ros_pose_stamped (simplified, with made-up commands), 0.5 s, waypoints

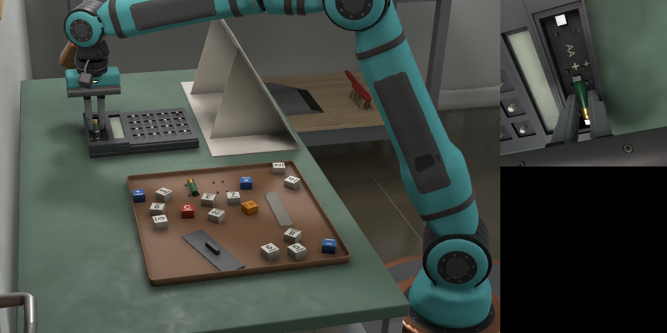R 793 -314 29, 1 0 -100, 100 3 1, 13. Base. Camera 821 1364 791, -19 -86 -46, -98 21 2
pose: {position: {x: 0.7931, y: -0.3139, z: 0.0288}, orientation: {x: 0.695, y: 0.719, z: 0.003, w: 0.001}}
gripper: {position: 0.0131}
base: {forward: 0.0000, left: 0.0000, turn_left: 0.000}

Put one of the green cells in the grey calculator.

pose: {position: {x: 0.7925, y: -0.3137, z: 0.0282}, orientation: {x: 0.695, y: 0.719, z: 0.004, w: 0.000}}
gripper: {position: 0.0281}
